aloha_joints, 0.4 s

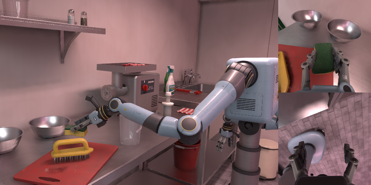R joints -31 8 126 4 -89 22, 194 -278 655, 5 -5 -100, -29 -96 3, 104. L joints 22 50 82 27 -48 -153, 623 640 941, 78 35 -51, 43 -90 4, 49. Torso joints 403. Camera -231 1379 1311, 56 -81 -18, -82 -57 4
[0.382, 0.868, 1.436, 0.466, -0.829, -2.673, 0.47, -0.549, 0.145, 2.202, 0.067, -1.545, 0.377, 1.00, 0.403]

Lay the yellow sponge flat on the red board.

[0.267, 0.890, 1.377, 0.486, -0.665, -2.692, 0.45, -0.550, 0.143, 2.202, 0.063, -1.544, 0.376, 1.00, 0.403]
